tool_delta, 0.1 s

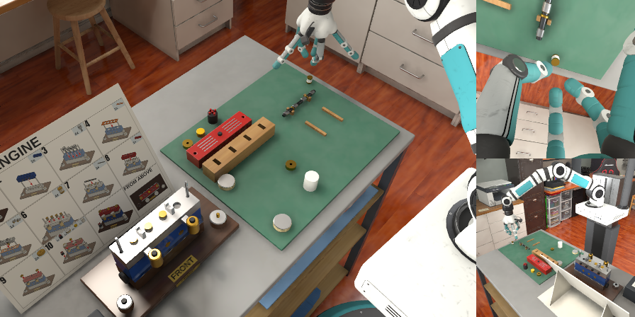R 212 831 1032, 0 100 -1, -19 1 98, 24, tips 0 -20 147, 111 -36 131, 11 16 147, -12 16 147, -112 -36 130. Base. Camera 951, 1 78 63, 100 -1 0

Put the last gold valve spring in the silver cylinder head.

R488513532499500502499t500500500i502499498m501500500r500500500l498499498 B500500500
